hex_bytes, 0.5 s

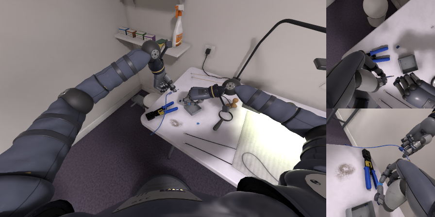R 145 472 407, -27 93 24, -96 -29 4, 0, tips 18 35 106, 19 56 107, 7 45 64, -10 42 57, -21 41 52. L 53 384 424, 69 65 -31, 43 -72 -54, 0, tips 16 -39 124, 17 -51 126, 7 -45 63, -10 -43 56, -22 -42 50. Base. Head -6 52. Camera 1320, 0 78 62, 100 0 0

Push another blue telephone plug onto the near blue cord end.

6BF86F6A870F635BDFFFF800800800800800800800800800800800800800800800800800800800800800FFF800800800800800800800800800800800800800800800800800800800800
